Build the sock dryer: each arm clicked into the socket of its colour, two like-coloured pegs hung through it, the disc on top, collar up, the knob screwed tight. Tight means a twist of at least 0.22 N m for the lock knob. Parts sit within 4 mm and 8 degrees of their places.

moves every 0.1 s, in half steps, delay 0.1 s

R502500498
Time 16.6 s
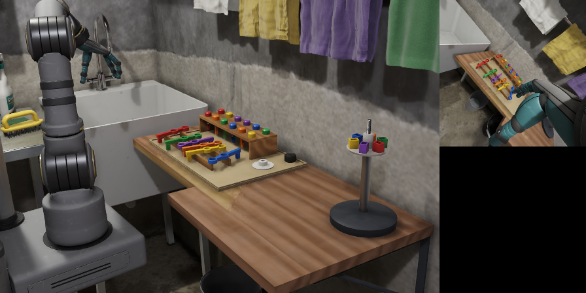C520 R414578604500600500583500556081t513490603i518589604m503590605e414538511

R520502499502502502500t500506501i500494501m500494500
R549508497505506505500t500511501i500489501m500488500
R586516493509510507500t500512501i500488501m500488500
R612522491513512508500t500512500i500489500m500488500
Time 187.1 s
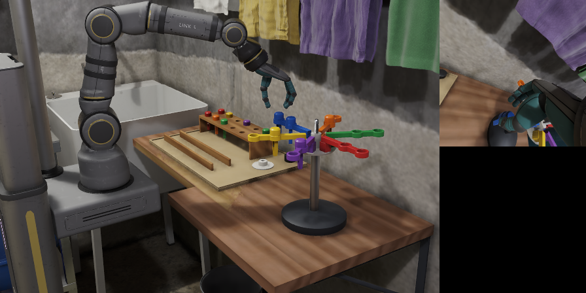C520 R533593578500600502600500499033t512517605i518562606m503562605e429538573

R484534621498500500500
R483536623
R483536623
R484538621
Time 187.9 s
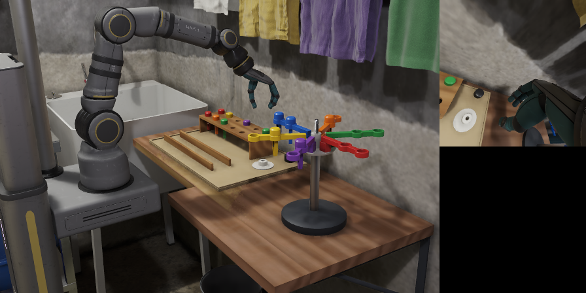C520 R527606621500600500600500499033t512517605i518562606m503562605e433540581

R484538621
R484536621500500500500
R484536619
R484536621
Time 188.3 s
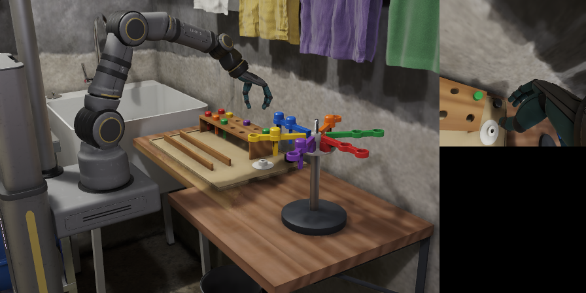C520 R524612643500600500600500499033t512517605i518562606m503562605e439544591

R484536621
R484536621500500500500
R484538617
R485542613
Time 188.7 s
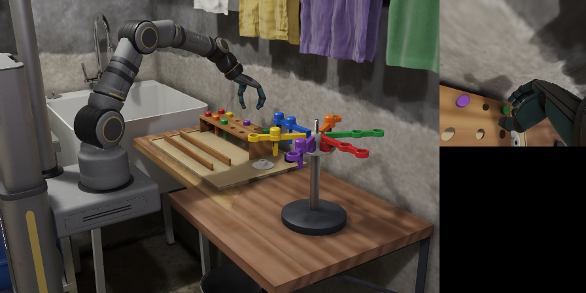C520 R521619664500600500600500499033t512517605i518562606m503562605e444551603

R488550591
R492560559
R496554528
R501532508
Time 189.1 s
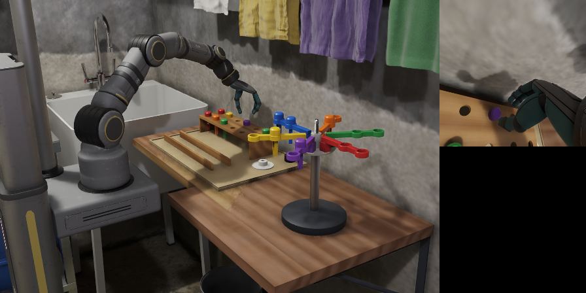C520 R519628679500600500600500499033t512517605i518562606m503562605e447562615

hold
hold
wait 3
R501498496
hold
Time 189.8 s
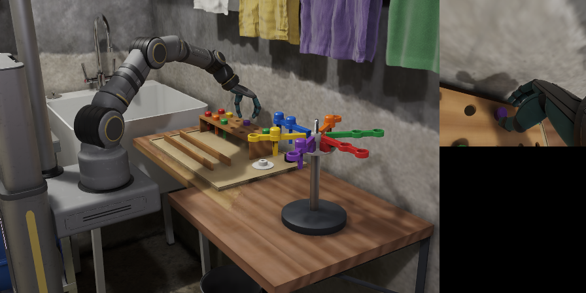C520 R519631680500600500600500499033t512517605i518562606m503562605e447564616

R501498496
hold
hold
R500510498
R500522498
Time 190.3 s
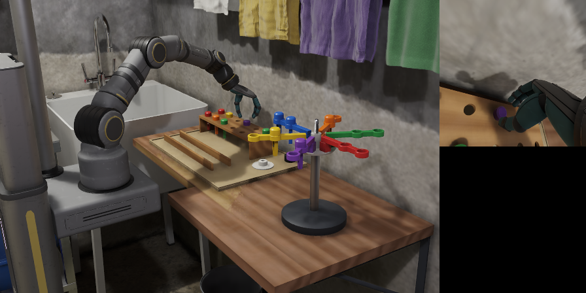C520 R519631680500600500600500499033t512517605i518562606m503562605e447564616

R500532498
R500532500500498500500
R500522498
hold
